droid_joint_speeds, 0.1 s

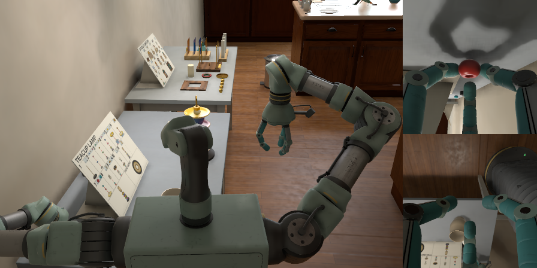R joints 125 46 -91 103 -111 136 47, 418 -237 1120, 0 0 -100, -80 59 0, 39, tips 0 -28 146, 24 14 146, -23 14 146. L joints 44 84 -68 109 -148 46 161, 488 502 773, 63 7 -78, -47 82 -31, 25, tips 0 23 146, 21 -12 146, -13 -7 143. Torso joints 279. Base. Camera -598 -21 1704, 89 1 -47, 0 -100 -3

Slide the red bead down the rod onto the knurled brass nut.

[0.00, 0.00, 0.00, 0.00, 0.00, 0.00, 0.00, 0.73, 0.000, 0.000, 0.000, 0.000, 0.000, 0.000, 0.000, 0.000, 0.000, 0.00, 0.00, 0.00, 0.00, 0.00, 0.00, 0.00, 0.93, 0.000, 0.000, 0.000, 0.000, 0.000, 0.000, 0.000, 0.000, 0.000, 0.000, 0.000, 0.000, 0.00]
